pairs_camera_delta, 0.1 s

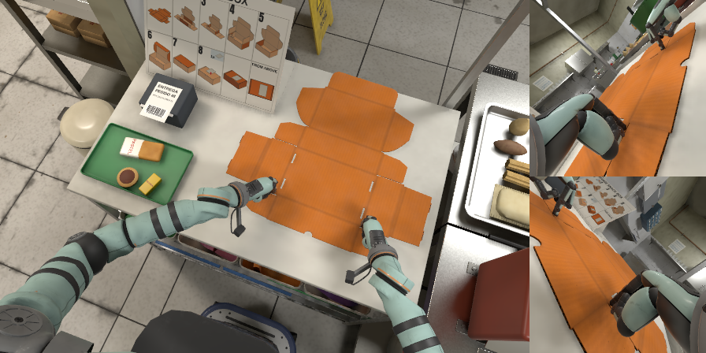R 253 132 986, 1 3 100, -1 -100 3, 0, tips 18 37 68, 13 47 106, 5 37 62. L 18 42 1027, 30 18 94, -77 62 14, 0, tips 18 -37 67, 14 -44 106, 5 -37 62. Base. Camera 978, -2 -38 -93

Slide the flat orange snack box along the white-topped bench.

R: position x=-14 y=+21 z=-2 rotation rx=-0.5 ry=-0.1 rz=+0.0 thumb thumb_x=+0 thumb_y=+0 thumb_z=+0 index index_x=+0 index_y=-5 index_z=-1 middle middle_x=+0 middle_y=-1 middle_z=+0 | L: position x=-12 y=+22 z=-4 rotation rx=-0.3 ry=-0.3 rz=+0.2 index index_x=+1 index_y=+5 index_z=-1 middle middle_x=+0 middle_y=+1 middle_z=+0 | base forward=+0 left=+0 turn_left=+0.0
